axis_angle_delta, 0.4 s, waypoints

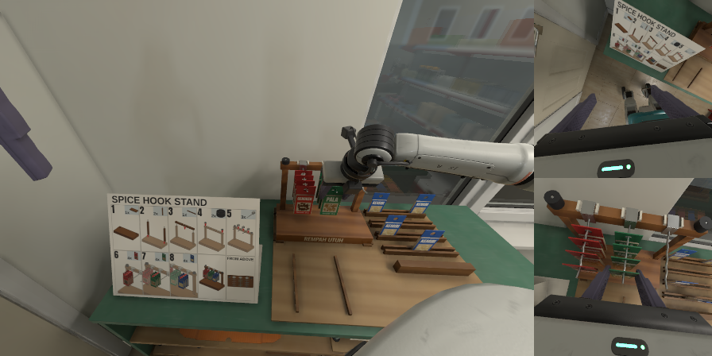R 426 -441 1001, 40 -26 -88, -54 -84 0, 58. L 414 151 1279, 0 0 -100, 0 -100 0, 128. Base. Head -30 36. Camera 146 -44 1385, 70 -41 -59, -50 -87 0

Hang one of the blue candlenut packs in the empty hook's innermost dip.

right position: -0.1 0.0 0.3; rotation: 0.25 -0.83 -0.50 0.1; gripper: 7.3
left position: 0.0 0.0 0.0
base: 0.0 0.0 0.0
head: 0.1 0.0
